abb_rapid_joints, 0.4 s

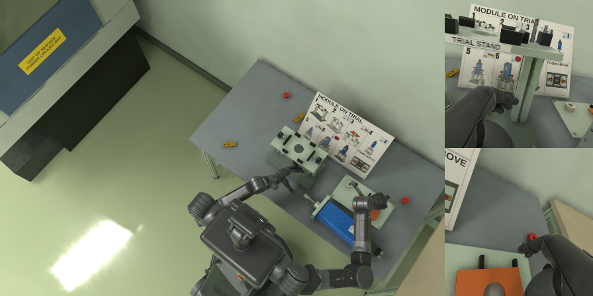R joints 44 40 -47 87 22 -77 63, 569 -322 84, 0 -2 -100, 88 -48 1, 96, tips 15 -11 123, 23 104 125, 6 106 125, -10 41 66, -21 39 59. L joints -2 12 -23 114 14 -40 53, 438 22 94, 27 -73 -62, -96 -22 -16, 96, tips 15 12 123, 21 -106 124, 4 -106 125, -13 -107 122, -28 -104 102. Torso joints 325. Base. Camera -125 -210 2026, 23 31 -92, 62 -77 -10
T_ROB_R: MoveAbsJ [44.0,40.4,-47.1,86.7,21.9,-76.9,62.6], vmax, fine, tool0;
T_ROB_R: g_MoveTo 96.0;
T_ROB_R: Set_thumb [15.2,-11.2,123.3];
T_ROB_R: Set_index [23.3,104.3,124.8];
T_ROB_R: Set_middle [6.2,105.7,125.2];
T_ROB_R: Set_ring [-9.5,40.6,65.9];
T_ROB_R: Set_little [-21.2,39.3,59.5];
T_ROB_L: MoveAbsJ [-1.8,11.9,-23.1,113.8,13.9,-39.7,52.6], vmax, fine, tool0;
T_ROB_L: g_MoveTo 96.0;
T_ROB_L: Set_thumb [15.1,12.0,123.1];
T_ROB_L: Set_index [21.1,-105.7,124.2];
T_ROB_L: Set_middle [4.0,-106.2,125.3];
T_ROB_L: Set_ring [-12.5,-106.9,121.5];
T_ROB_L: Set_little [-28.1,-104.4,102.2];
Set_torso [325.0];
Set_base [0.0,0.0,0.0];

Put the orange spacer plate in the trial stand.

T_ROB_R: MoveAbsJ [45.2,33.7,-46.2,80.7,14.5,-87.5,76.6], vmax, fine, tool0;
T_ROB_R: Set_thumb [15.1,-11.0,123.6];
T_ROB_R: Set_index [23.4,104.7,124.6];
T_ROB_R: Set_middle [6.2,104.9,124.9];
T_ROB_R: Set_ring [-9.5,40.6,66.1];
T_ROB_R: Set_little [-21.1,39.3,59.5];
T_ROB_L: Set_middle [3.9,-106.2,125.3];
Set_base [-0.1,0.0,0.0];
